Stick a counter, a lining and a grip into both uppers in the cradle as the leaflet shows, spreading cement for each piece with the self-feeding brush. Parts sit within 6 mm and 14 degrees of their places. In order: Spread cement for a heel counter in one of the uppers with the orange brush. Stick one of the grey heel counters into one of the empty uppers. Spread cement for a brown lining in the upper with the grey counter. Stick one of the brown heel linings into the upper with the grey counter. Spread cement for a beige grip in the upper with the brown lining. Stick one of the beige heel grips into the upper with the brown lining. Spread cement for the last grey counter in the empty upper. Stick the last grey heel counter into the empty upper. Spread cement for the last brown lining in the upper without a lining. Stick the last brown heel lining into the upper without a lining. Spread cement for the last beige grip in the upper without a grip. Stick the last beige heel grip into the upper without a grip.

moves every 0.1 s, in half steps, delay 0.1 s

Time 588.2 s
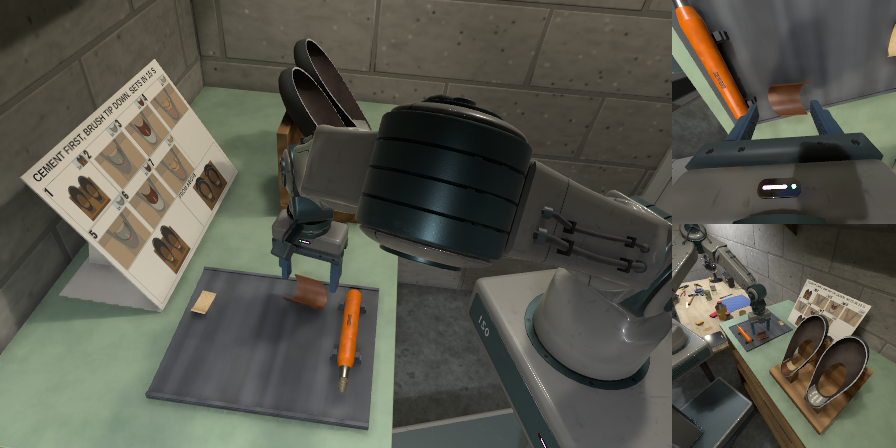C542 R492650380500600500405500532075e516545310

R499546502
R499538502
R500530500
R500524500
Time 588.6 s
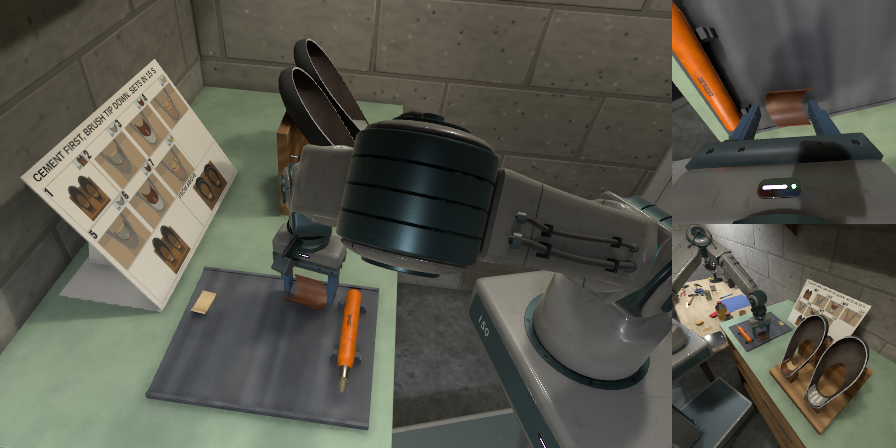C542 R492659381500600500405500532069e512550313

R500516500
R500510500
hold
hold
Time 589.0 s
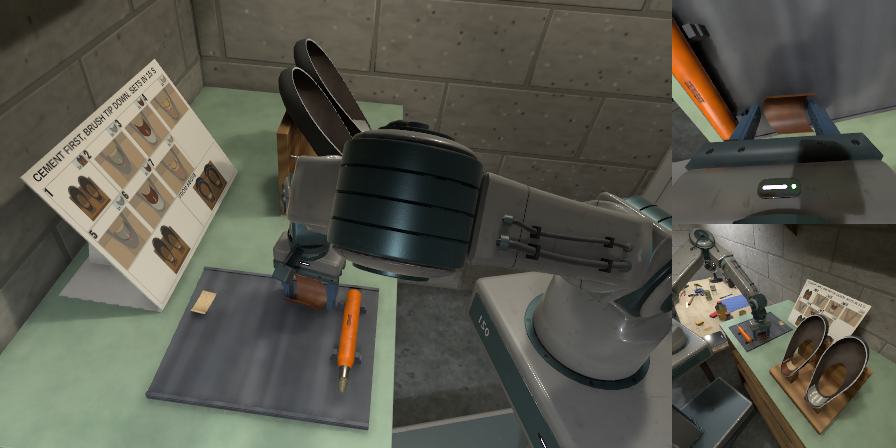C542 R492662380500600500405500532069e511551313

R500502500501502498495
hold
R501502498500500500495
Re498506496
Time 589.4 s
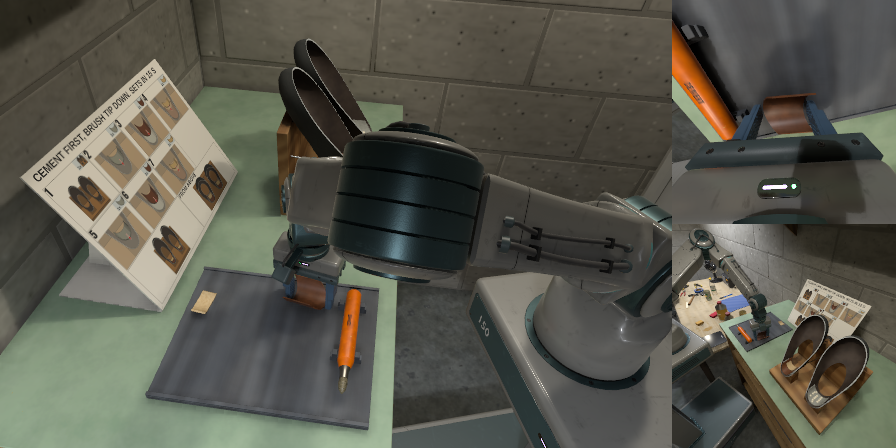C542 R492662380500600500406500533059e511551313

R500502500500500500495
hold
hold
hold
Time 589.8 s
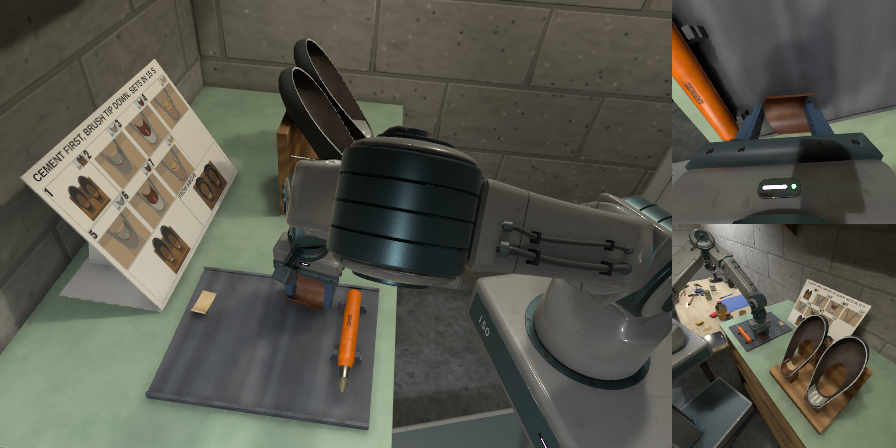C542 R492662380500600500405500533058e511552312

hold
R502456504
R506412509
R521400530500498500500e535442505
R536416551499496497500e521456523
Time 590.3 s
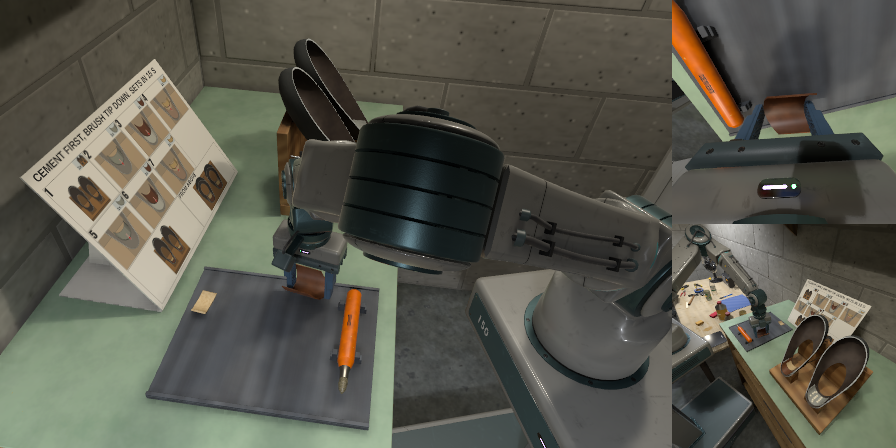C542 R492653381499600500405499533058e515545312

R546430569499496497500e511460542
R552440580500496500500e506464554
R554448583500494500500e504470561
R550454586500494500500e501476567
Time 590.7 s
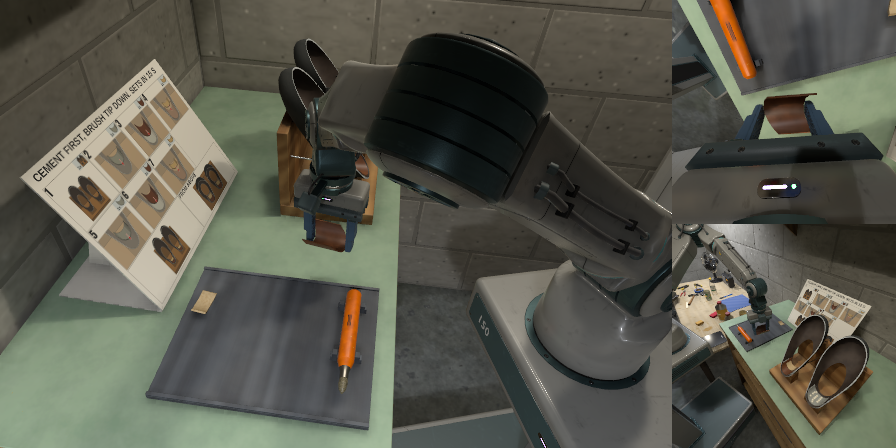C542 R501637395500600500405500530058e518536320

R546460593500496500500e496484573
R544466596501496498500
R538474602501494498500
R535482602500494500500
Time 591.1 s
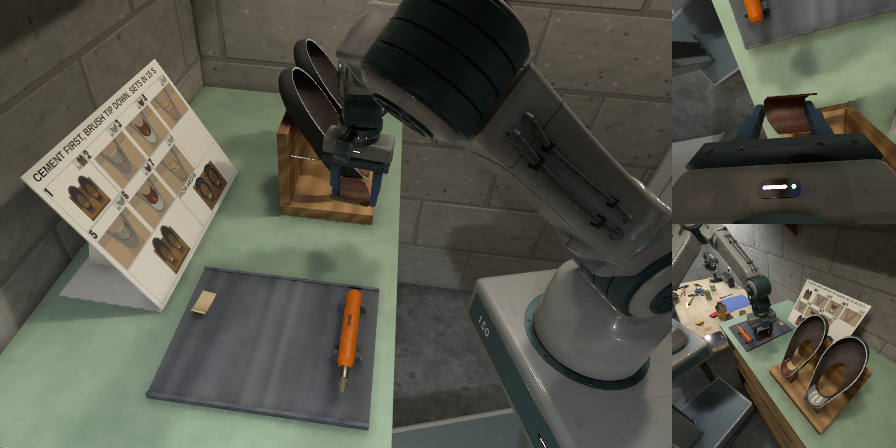C542 R513627417500600500403500525058e517532340

R530490606500494500500e490514595
R527494607500494500500e490522595
R525498608500494500500e493526597
R522502608e499530599
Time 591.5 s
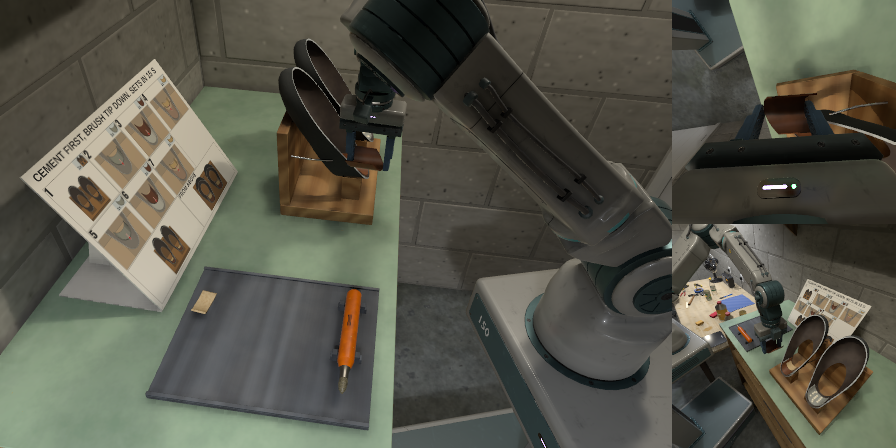C542 R519625440500600500402500521058e516536361

R521504610500496500500e505534598
R520504607500494500500e511536599
R520504607502494501500e517538598
R516506609502496501500e522542597
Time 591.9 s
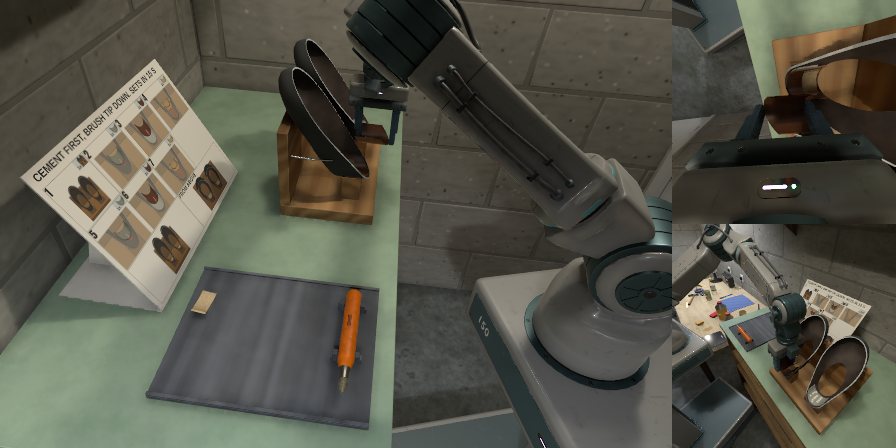C542 R523625460501600499402501518058e517542377

R505514609502494501500e525552596
R494520603e527558592
R488520580501496503500e524552571
R486516553e519538549
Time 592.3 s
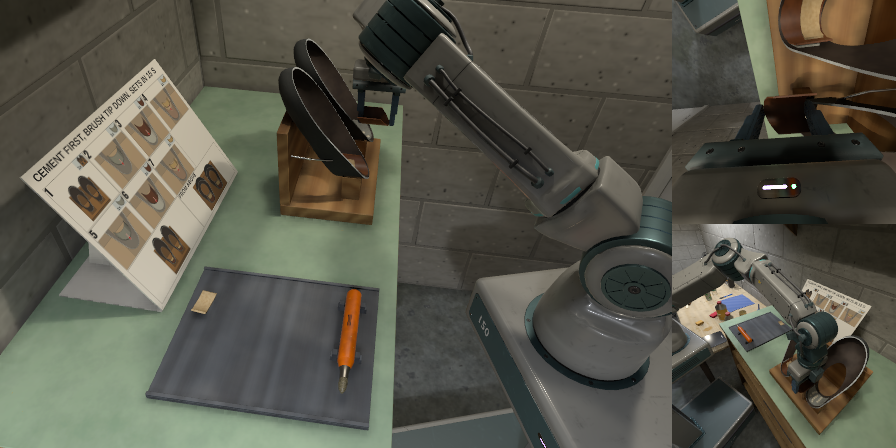C542 R524628483501600500401501514058e522553398

R489510529502498501500
R493504515
R497502505
R499502502
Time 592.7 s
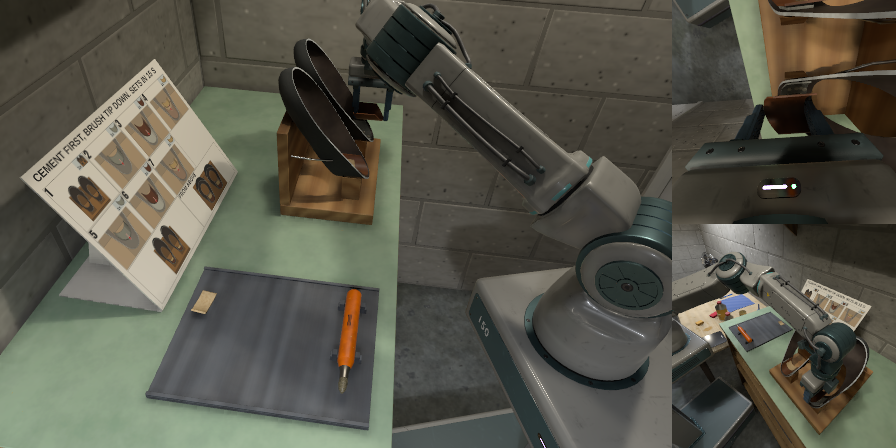C542 R522630491500600500401500513058e525559405

hold
hold
hold
R483526504
R470550507
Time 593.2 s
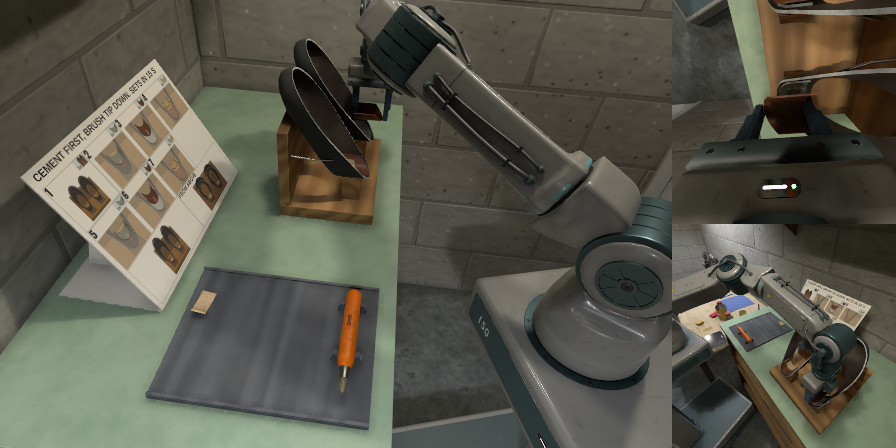C542 R522630492500600500401500513058e525559405

R475554506
R489540503500502500500
R498526499
R500520500
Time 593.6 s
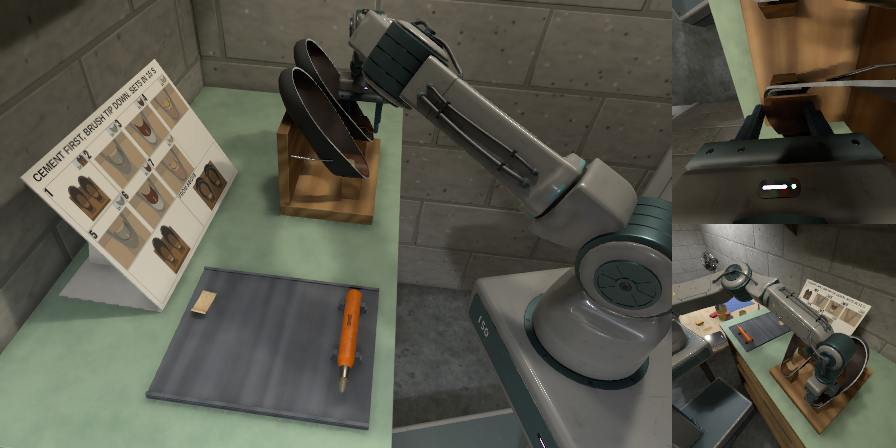C542 R518640493500600500401500513058e524565407

R500510500
R501504498
R500502500
hold
hold
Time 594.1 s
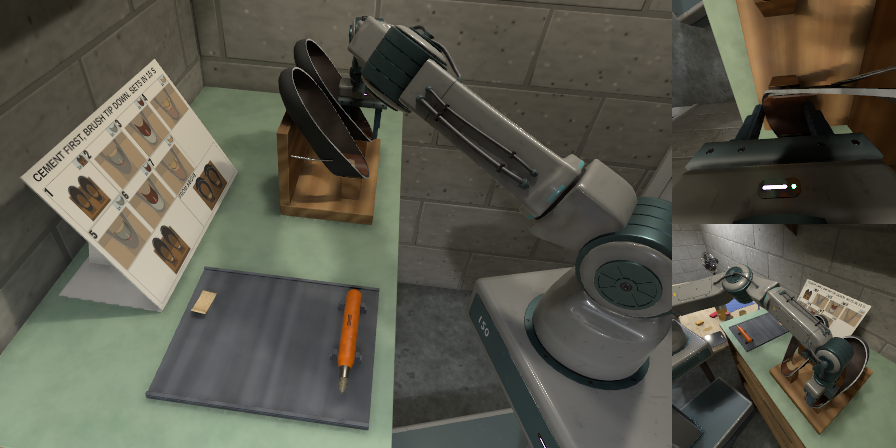C542 R518643493500600500401500514058e524566407

R500502500500500500514
R500502500500500500508
hold
hold
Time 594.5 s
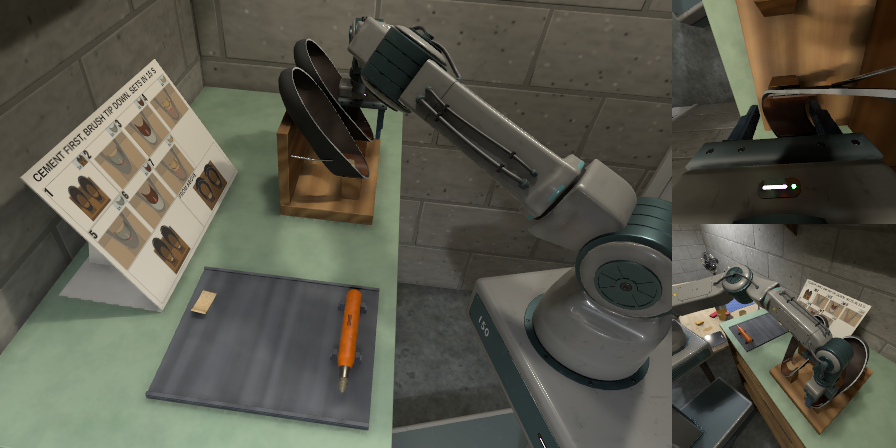C542 R518643493500600500401500514066e524567407

hold
hold
R501484498
R502456497
R517434485e498460480
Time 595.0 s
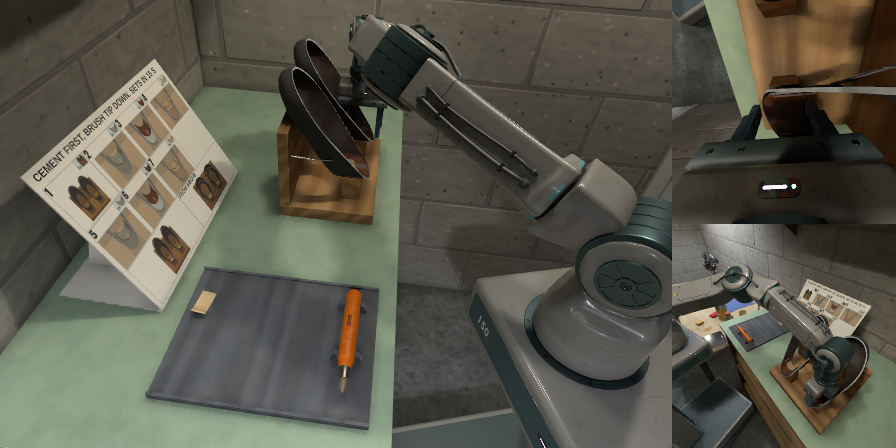C542 R518641493500600500401500514066e524566407

R540428463
R540436436496500500500
R521452410490500501500
R500470394483500501500e484446431
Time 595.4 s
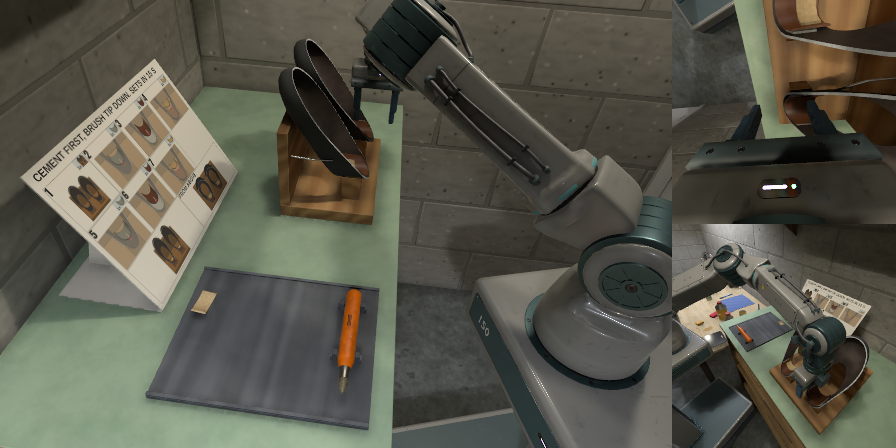C542 R525626480499600497401500514066e522550396

R489480387480500502500e483456433
R482486385480500502500e486460432
R482486385480500502500e492460434
R482486385480500502500e497460434
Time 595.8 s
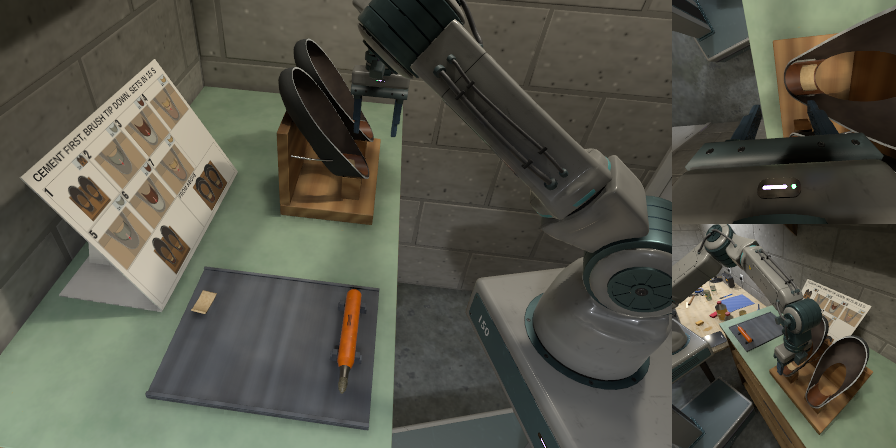C542 R522623459498599485401500514066e520543385

R482484385480500502500e499460433
R482488385480500502500e503464436
R482492382480500502500e506466438
R482498382480500502500e508470439
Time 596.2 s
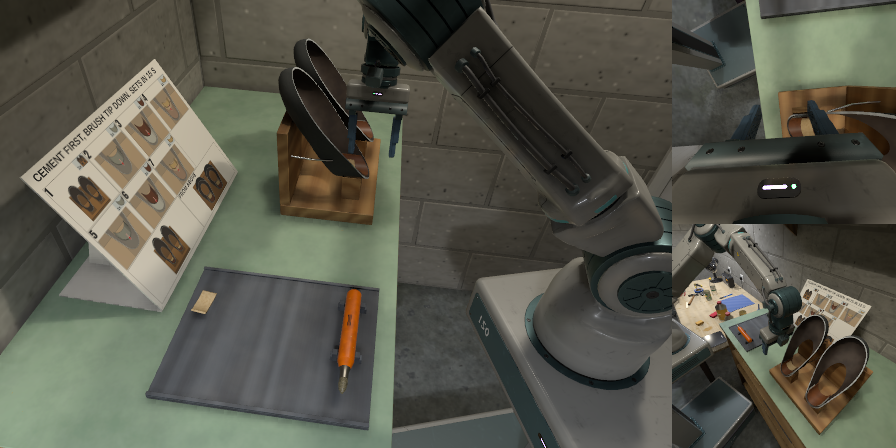C542 R518620431496595470401500514066e520533367

R482502385480498502500e507474443
R484510386480500502500e509478449
R483516388479500503500e508482453
R483524388479500503500e505488458
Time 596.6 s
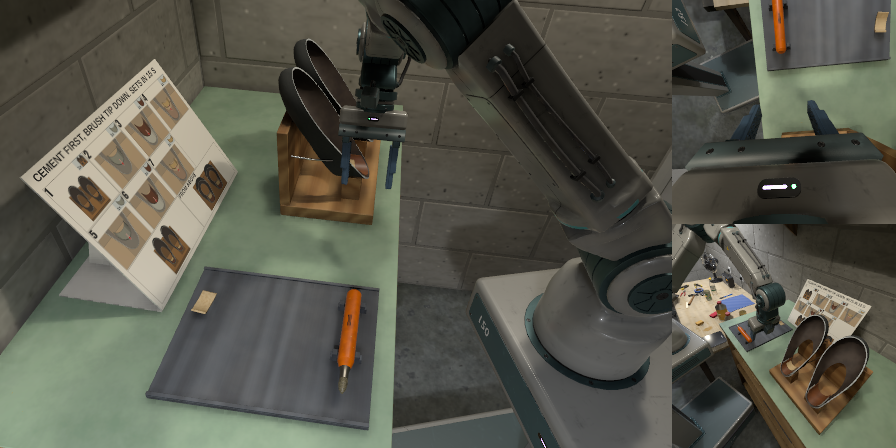C542 R515622410494591459401500514066e522528358

R484532391480500502500e502494463
R486538394480500502500e497500467
R488542395480500502500e491506473
R488546398482500503500e487510475
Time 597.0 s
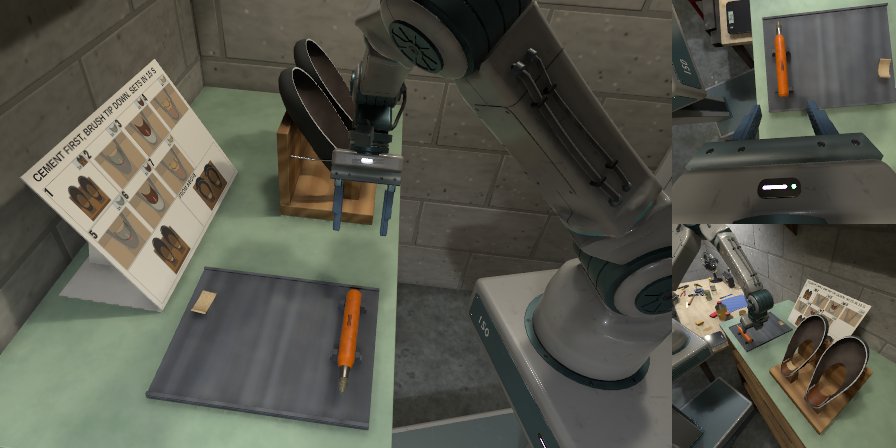C542 R512629387493584446401500513066e522527350

R487548400482500503500e485516479
R490542414485500502500e485518483
R493530436487500501500e487514487
R495518459492500502500
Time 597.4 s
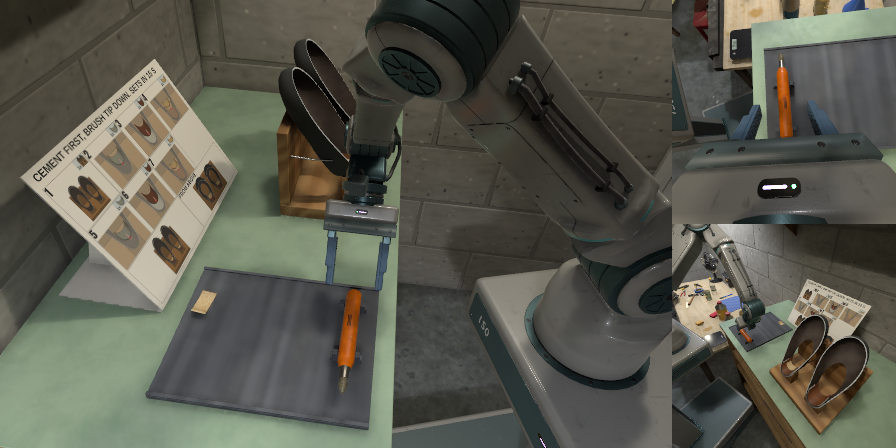C542 R509639366492576435401500513066e518531344

R498510477
R499506490497500501500
R499502497
hold
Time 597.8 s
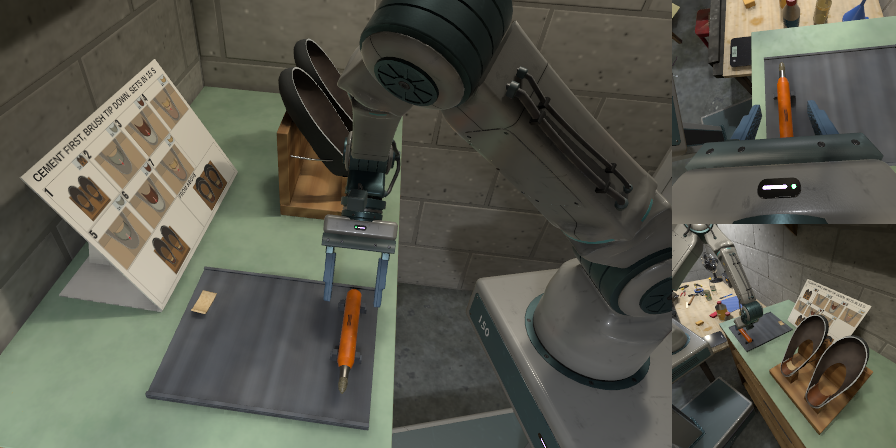C542 R509641362491574434401500513066e518531344

hold
hold
hold
R502530501500500500495
R504560500
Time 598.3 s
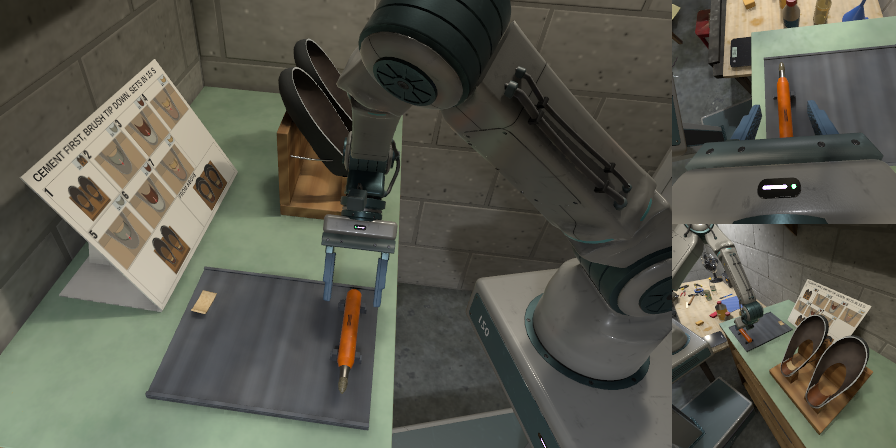C542 R509643362491574433401500513066e516533345

R502566501
R502556501500500500495e468546510
R503542499
R500532500502500501495
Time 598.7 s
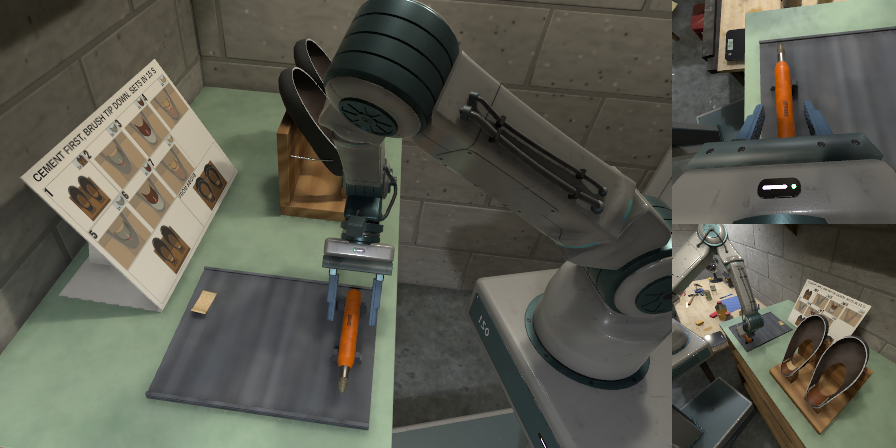C542 R509654363492574433401500513056e511541348

R500520500
R502512501500500500495
hold
hold
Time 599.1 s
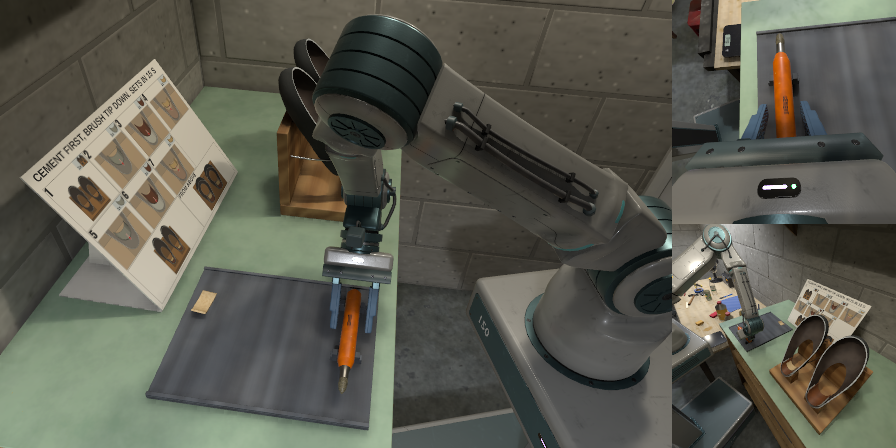C542 R509658363491574433401500513046e508545349

hold
R500500500500500500460
R500500500500500500460
R500500500500500500475
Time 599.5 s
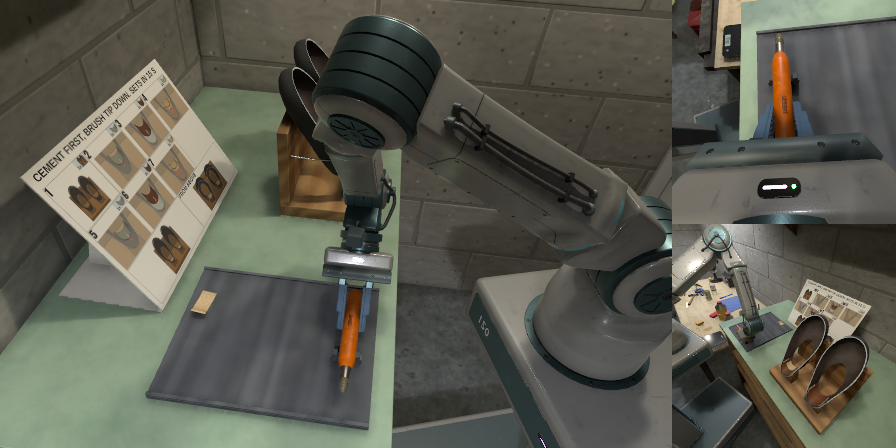C542 R509658363491574433401500513025e508545349

hold
R500492500
R500456507503500499500
R501418517506500499500e542434479
R504410543515502498500e552428474
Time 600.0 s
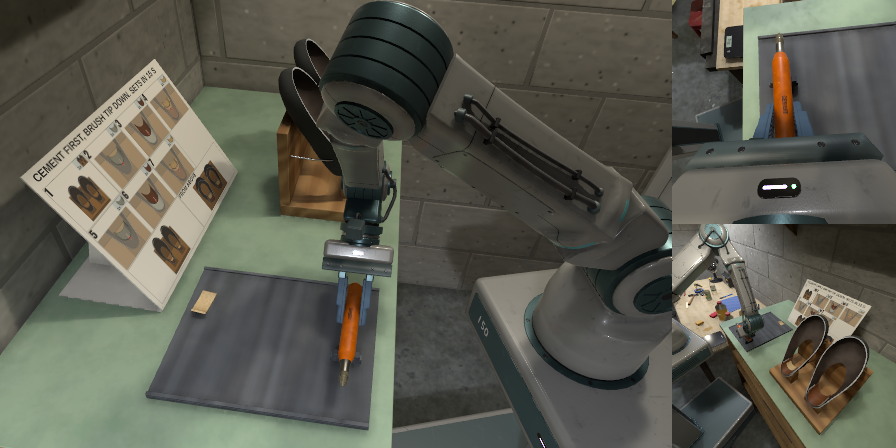C542 R509649364492576435401500513025e513538347

R507420568527502498500e551436471
R507430582533502497500
R508432588535502496500
R509434591535502496500
